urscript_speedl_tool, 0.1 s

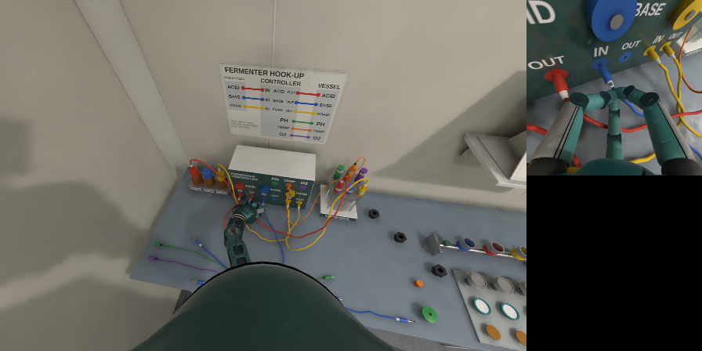R -9 820 448, 60 59 54, 56 18 -81, 0, tips 0 -3 148, 8 4 152, -6 4 153. Base. Camera 875, 0 79 62, 100 0 0

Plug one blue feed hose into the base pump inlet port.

speedl(in_tool([0.010, 0.004, 0.009, 0.00, 0.00, 0.00]), a=5)
rq_move(202)
set_thumb([0.000, 0.000, 0.000])
set_index([0.000, 0.000, 0.000])
set_middle([0.000, 0.000, 0.000])
set_base([0.000, 0.000, 0.00])
